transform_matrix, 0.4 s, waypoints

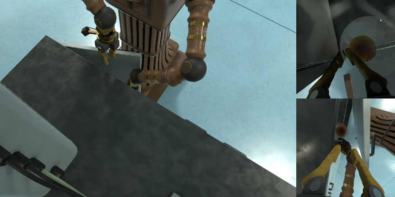R 402 70 410, 12 1 -99, -99 2 -12, 28. L 473 152 110, 58 -12 -80, -2 -99 14, 2. Camera 769 454 1271, -33 -17 -93, -54 84 4
right matrix: -0.014 -0.993 0.121 0.402 -1.000 0.016 0.014 0.070 -0.015 -0.121 -0.993 0.410; gripper: 0.028
left matrix: 0.812 -0.015 0.583 0.473 0.066 -0.991 -0.119 0.152 0.579 0.135 -0.804 0.110; gripper: 0.002

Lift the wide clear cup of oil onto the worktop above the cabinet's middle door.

right matrix: 0.030 -0.996 0.089 0.399 -0.999 -0.028 0.026 0.077 -0.024 -0.090 -0.996 0.379
left matrix: 0.816 -0.023 0.577 0.468 0.065 -0.989 -0.131 0.154 0.574 0.144 -0.806 0.110; gripper: 0.000
